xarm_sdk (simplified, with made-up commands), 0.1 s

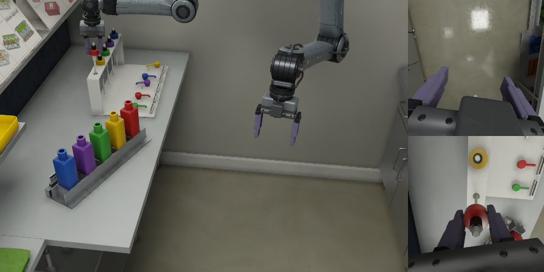R 334 -587 287, 5 -5 -100, -82 57 -7, 39. L 343 351 359, 16 7 -99, 42 -91 0, 94. Base. Camera 1275 989 1183, -57 -57 -60, -71 70 1
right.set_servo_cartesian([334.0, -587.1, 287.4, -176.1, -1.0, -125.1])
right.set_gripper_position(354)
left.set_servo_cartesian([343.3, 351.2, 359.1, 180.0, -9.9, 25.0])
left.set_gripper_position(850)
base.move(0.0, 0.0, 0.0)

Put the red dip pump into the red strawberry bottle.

right.set_servo_cartesian([322.9, -574.2, 326.3, -171.9, -3.3, -118.7])
right.set_gripper_position(264)
left.set_servo_cartesian([342.7, 351.8, 358.9, 180.0, -9.9, 25.0])
base.move(-0.1, -0.1, 0.0)
